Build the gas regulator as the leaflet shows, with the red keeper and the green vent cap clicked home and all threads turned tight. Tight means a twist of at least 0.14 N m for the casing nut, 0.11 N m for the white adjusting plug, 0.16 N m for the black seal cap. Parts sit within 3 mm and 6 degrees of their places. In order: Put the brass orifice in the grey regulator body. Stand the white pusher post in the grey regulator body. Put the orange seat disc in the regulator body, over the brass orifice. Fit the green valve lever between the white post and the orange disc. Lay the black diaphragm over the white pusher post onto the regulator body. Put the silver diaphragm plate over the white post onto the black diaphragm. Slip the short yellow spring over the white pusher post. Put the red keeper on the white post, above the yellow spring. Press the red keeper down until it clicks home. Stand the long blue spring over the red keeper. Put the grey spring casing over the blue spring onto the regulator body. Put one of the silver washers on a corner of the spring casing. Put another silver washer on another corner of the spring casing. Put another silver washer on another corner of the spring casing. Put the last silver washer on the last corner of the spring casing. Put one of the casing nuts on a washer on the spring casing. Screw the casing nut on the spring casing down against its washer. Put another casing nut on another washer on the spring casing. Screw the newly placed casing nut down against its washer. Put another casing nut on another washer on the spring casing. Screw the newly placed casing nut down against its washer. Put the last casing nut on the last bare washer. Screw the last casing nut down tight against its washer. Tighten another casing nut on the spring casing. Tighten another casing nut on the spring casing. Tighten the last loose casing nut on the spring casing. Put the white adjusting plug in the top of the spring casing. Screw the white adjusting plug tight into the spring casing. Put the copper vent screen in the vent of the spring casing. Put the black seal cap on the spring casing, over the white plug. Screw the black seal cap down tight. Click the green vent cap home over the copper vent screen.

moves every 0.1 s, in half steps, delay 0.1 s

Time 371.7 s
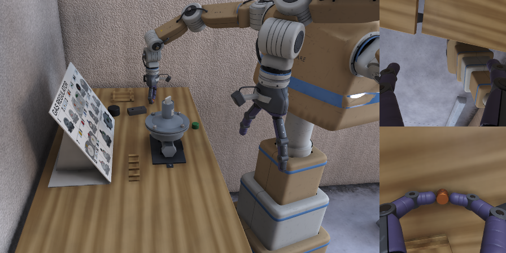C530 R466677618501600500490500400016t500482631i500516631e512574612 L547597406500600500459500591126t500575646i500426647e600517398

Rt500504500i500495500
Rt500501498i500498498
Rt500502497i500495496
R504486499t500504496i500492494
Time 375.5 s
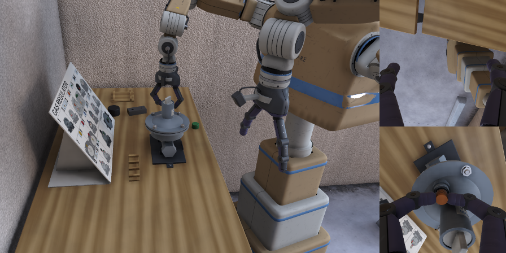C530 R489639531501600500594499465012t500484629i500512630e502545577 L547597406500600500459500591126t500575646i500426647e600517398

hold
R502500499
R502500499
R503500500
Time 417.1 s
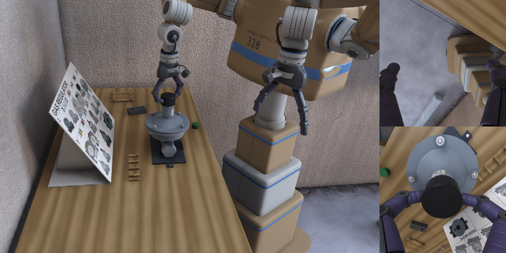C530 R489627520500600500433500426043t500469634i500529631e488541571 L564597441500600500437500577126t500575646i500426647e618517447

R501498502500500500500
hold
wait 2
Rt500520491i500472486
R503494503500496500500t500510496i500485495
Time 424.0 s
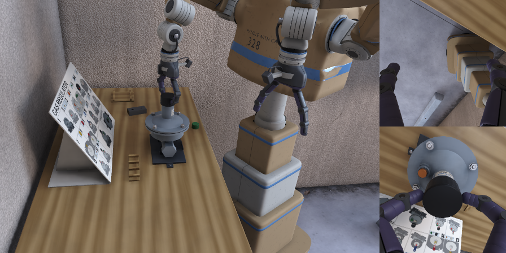C530 R490627521500600500551500414047t500468634i500532633e491534571 L564597441500600500437500577126t500575646i500426647e618517447

Rt500502502i500491496
Rt500514497i500478489
Rt500524492i500468483
Rt500523491
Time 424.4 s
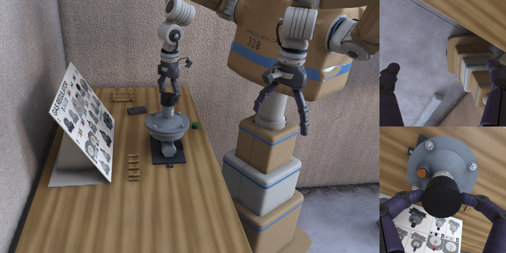C530 R490627520500600501551500414044t500468636i500529632e491534571 L564597441500600500436500577126t500575646i500426647e618517447

R500496503500504500500t500523488i500467479
R500496503499520498500t500522483
R500496503497538500500i500467480
R500494503498548501500i500468481e497504500
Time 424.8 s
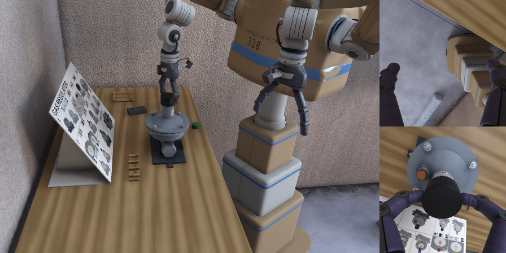C530 R490627520501600501542500409043t500469634i500528631e491534571 L564597441500600500437500577126t500575646i500426647e618517447

R500492506500550500500
R500492506500552500500
R500492506500550500500t500522487
R500492506501552502500
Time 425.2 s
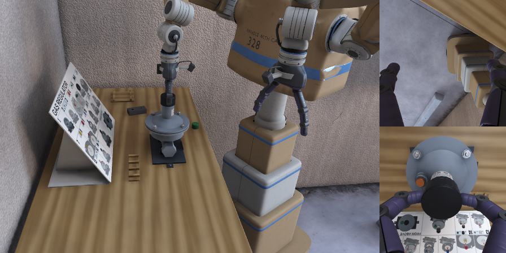C530 R490627520500600500506499400043t500469633i500528631e489536572 L564597441500600500437500577126t500575646i500426647e618517447

R500492506503550500500
R501492507502550499500
R501492507500552500500
R501492507500552500500e503502495
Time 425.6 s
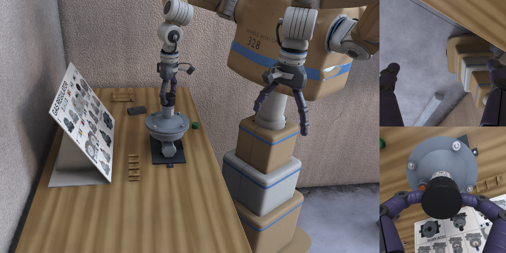C530 R490627520500600500474500404043t500469633i500528631e488539572 L564597441500600500437500577126t500575646i500426647e618517447

R501492507502550499500
R501492507502550499500
R501492507502546499500
R502492509502530499500
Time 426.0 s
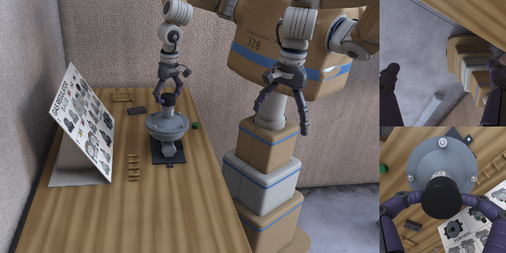C530 R490627520500600500436500423043t500469633i500528631e488540572 L564597441500600500437500577126t500575646i500426647e618517447

hold
R504492507
hold
R501498504500500500500
hold
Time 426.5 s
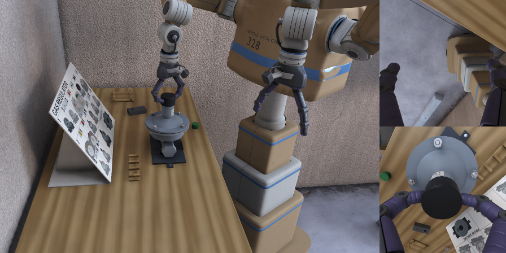C530 R490628520500600500429500429043t500469633i500528630e488541572 L564597441500600500437500577126t500575646i500426647e619517447

hold
hold
R500498503500500500500
hold
hold
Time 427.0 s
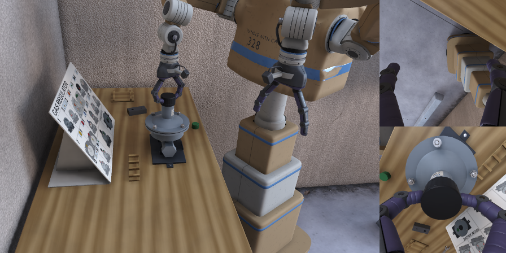C530 R490628520499600499429499429043t500468632i500528630e488541572 L564597441500600500436500577126t500575646i500426647e618517447

hold
R501496504t500521489i500471484
R502494506502496499500t500511495i500484494
R504490507502486499500t500500501i500499500e509484495
R505490509502448499500t500497503i500501500e513472497
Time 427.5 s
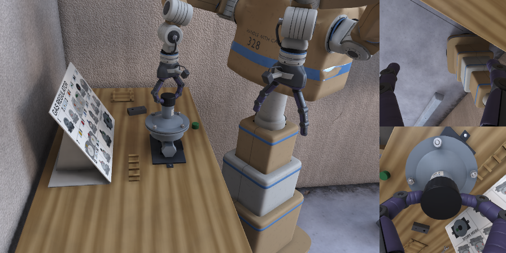C530 R490628520500600500431500428044t500467632i500528630e488541572 L564597441500600500436500577126t500575646i500426647e618517447

R505492509502408499500t500496506i500503500e512476498
R502494506502390499500t500493509i500508508e509488495
R501496504500386500500t500496504i500508509
R501496504500384500500t500499499i500507508
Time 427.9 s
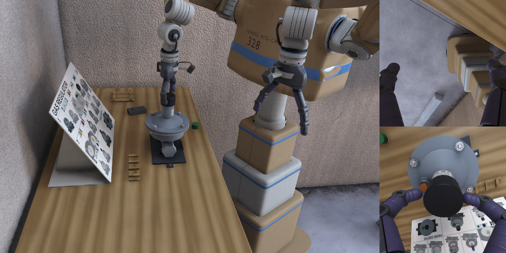C530 R490627521500600501491501400058t500461641i500536636e490536571 L564597441500600500437500577126t500575646i500426647e618517447

R501498504500394500500i500501502e513482494
R501498502500430500500i500498499
hold
hold
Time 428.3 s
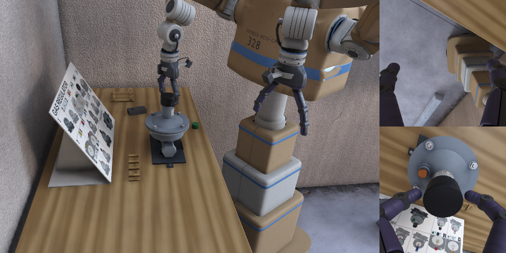C530 R490627520500600500551500414060t500462638i500539639e492532571 L564597441500600500436500577126t500575646i500426647e618517447

hold
Rt500506495i500488492
Rt500510495i500495499
Rt500511498i500484496
Rt500498501i500502500
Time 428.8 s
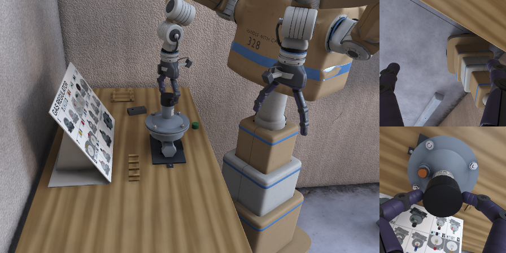C530 R490627520500600500550500414050t500465635i500532635e492532571 L564597441500600500437500577126t500575646i500426647e618517447

Rt500505501i500487494
Rt500516495i500474486
Rt500523491i500467481
Rt500522491i500468483
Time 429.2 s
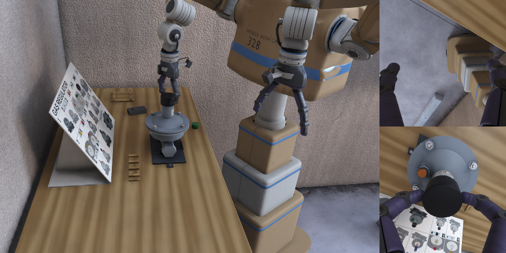C530 R490627520500600501550501414045t500469636i500530634e492533571 L564597441500600500436500577126t500575646i500426647e618517447

R501494504499510498500t500521489i500469481
R501494504499530498500
R501494504500544500500
R501494504498548501500
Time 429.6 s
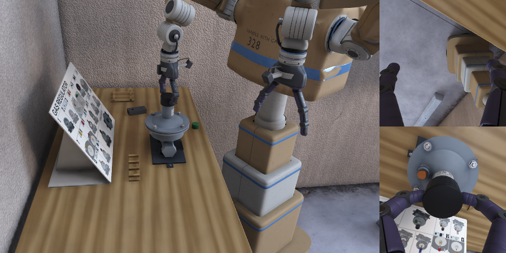C530 R490627520500600501541500409043t500470635i500530633e491533571 L564597441500600500437500577126t500575646i500426647e618517447

R501494504498550501500
R501492504500550500500
R501492504500550500500
R501494504500550500500e499506498
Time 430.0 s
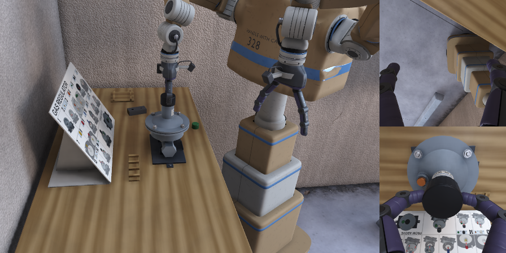C530 R490627520500600501506501400043t500469635i500529633e490536571 L564597441500600500437500577126t500575646i500426647e618517447

R500494506499550498500
R500492506500550500500
R501492507500548500500
R502494506498550501500
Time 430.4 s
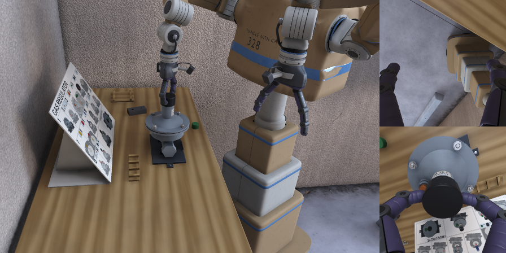C530 R490627520501600501470501405043t500469634i500529633e489538571 L564597441500600500437500577126t500575646i500426647e618517447

R502494506498550501500
R501492507500550500500
R502492506500538500500e502502496
R502492506500518500500e503496497
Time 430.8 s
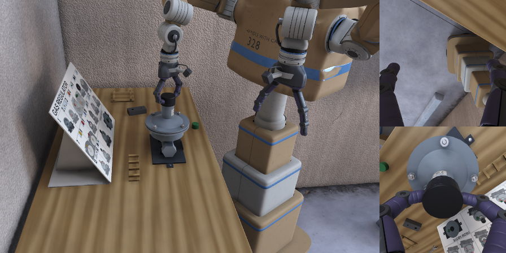C530 R490627520500600500437500422043t500470634i500530633e488540572 L564597441500600500437500577126t500575646i500426647e618517447

hold
hold
R501498504
Ri500469483
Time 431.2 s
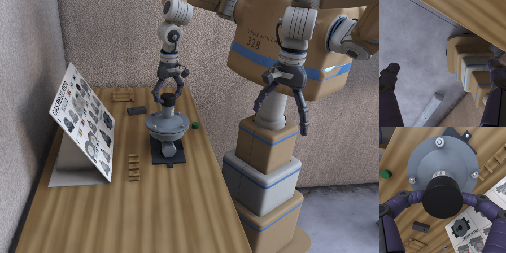C530 R490627520500600500431501428043t500470634i500530633e488539572 L564597441500600500437500577126t500575646i500426647e618517447

hold
hold
R500498503
hold
hold
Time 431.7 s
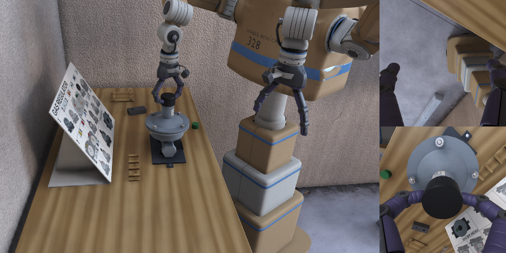C530 R490628520500600501431501427043t500469634i500529632e488540571 L564597441500600500436500577126t500575646i500426647e618517447

hold
R501496504t500520490i500471485
R502494506500498500500t500510497i500485495
R501492507500488500500t500500501i500499501
R501492507500448500500t500497503i500501504
R502494506500408500500t500497504i500502506
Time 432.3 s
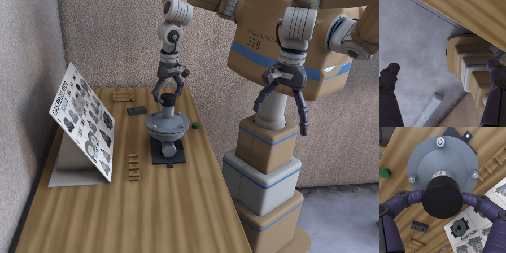C530 R490627520500600501434501425045t500469635i500531633e488539571 L564597441500600500436500577126t500575646i500426647e618517447

R503496503499390498500
R501498502499388498500e512478498
R500498503500384500500
R501496504500392500500
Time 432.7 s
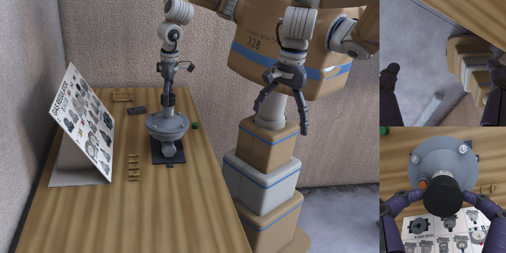C530 R490627520501600500503500400051t500466639i500533639e490535572 L564597441500600500437500577126t500575646i500426647e618517447

R501496504500432500500t500499501
Rt500498501i500500499
hold
hold
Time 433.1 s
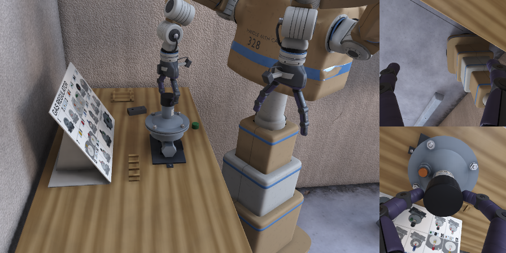C530 R490627521500600501553500415052t500465640i500533639e492533571 L564597441500600500436500577126t500575646i500426647e618517447

Rt500505494i500493492
Rt500508494i500500499
Rt500508497i500488497
Rt500515496i500474493
Rt500522492i500464484
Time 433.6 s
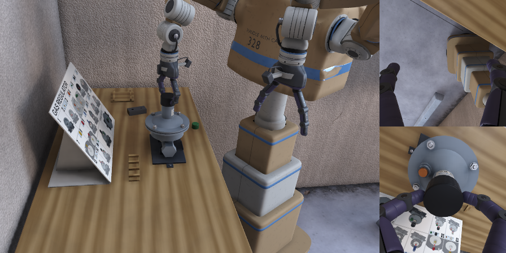C530 R490627521500600501552500415047t500469636i500532636e491533571 L564597441500600500437500577126t500575646i500426647e618517447

R501498504
R501498504500510500500t500522488i500467481
R501498504500530500500
R501496504500546500500t500521489
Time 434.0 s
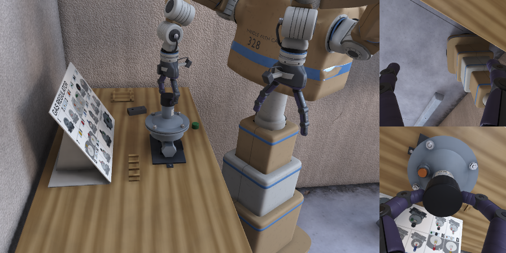C530 R490627520500600501550500413043t500470636i500530636e491533571 L564597441500600500436500577126t500575646i500426647e618517447

R501496504500550500500
R501496504500550500500e499506498
R501494504500552500500
R501494504500552500500i500469483
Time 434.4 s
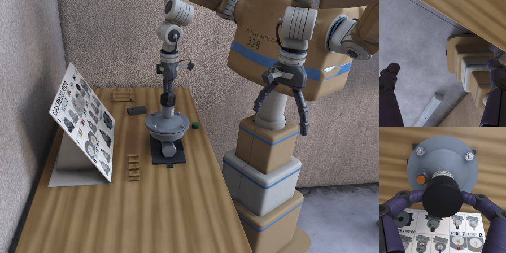C530 R490627520501600500517500401043t500469635i500529635e490535571 L564597441500600500437500577126t500575646i500426647e618517447

R500494506500550500500
R501494507500548500500
R502494506501550502500
R501494504501552502500
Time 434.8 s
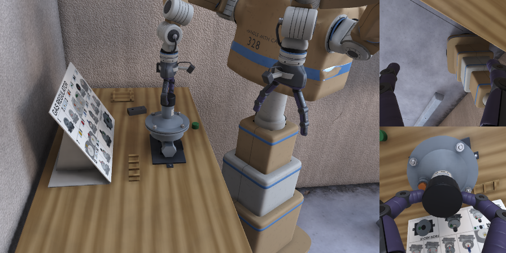C530 R490627520501600500479500402043t500469635i500529635e489537572 L564597441500600500437500577126t500575646i500426647e618517447

R501494504500550500500
R502494506500550500500e500504497
R502494506500548500500
R502494506500538500500
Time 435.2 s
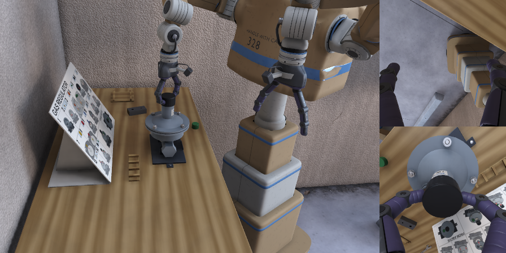C530 R490627520500600500444500417043t500469635i500530635e488539572 L564597441500600500437500577126t500575646i500426647e618517447

hold
hold
R502494506500500500500
hold
hold
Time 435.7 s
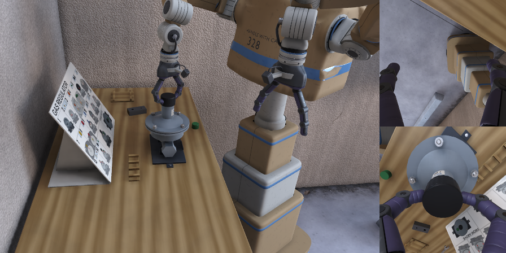C530 R490627520500600500430500428043t500470635i500530635e488540572 L564597441500600500437500577126t500575646i500426647e618517447

R501498504500500500500
hold
hold
Rt500520491i500468483
R500498503500500500500
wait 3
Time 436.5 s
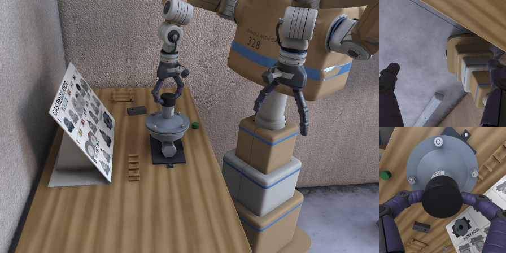C530 R490627520500600500430500429043t500469635i500529635e488540572 L564597441500600500436500577126t500575646i500426647e618517447

R501494504500496500500t500515495i500477490
R502494506500486500500t500504499i500492498
R502494506500448500500t500499502i500501503
R502494506500408500500t500498503i500502505
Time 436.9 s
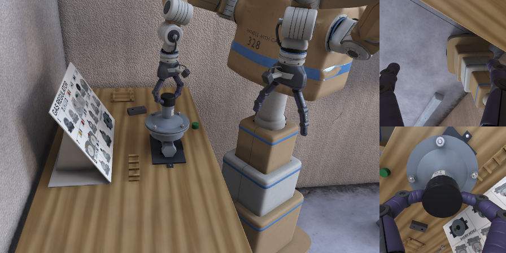C530 R490627520500600500437500423045t500468636i500530635e488540572 L564597441500600500436500577126t500575646i500426647e618517447

R501496504500388500500t500498503
R501498504502386499500e515478493
R501498502502384499500i500498501
R501498502499394498500
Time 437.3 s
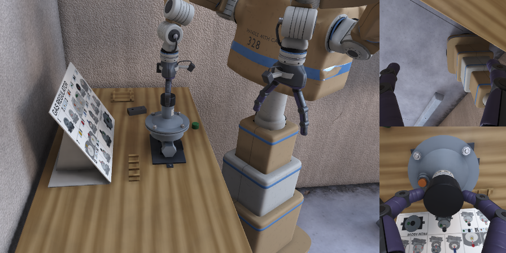C530 R490627521500600501513501401050t500466639i500533640e490536571 L564597441500600500437500577126t500575646i500426647e618517447

R501498504499432498500i500498500
R501498504500476500500t500499501
hold
hold
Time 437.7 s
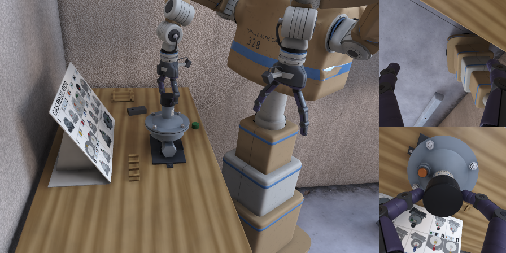C530 R490627520500600500552500414050t500465640i500532640e491533571 L564597441500600500436500577126t500575646i500426647e618517447

Ri500498500
hold
Rt500503493i500507500
Rt500507490
hold
Rt500504499i500498499
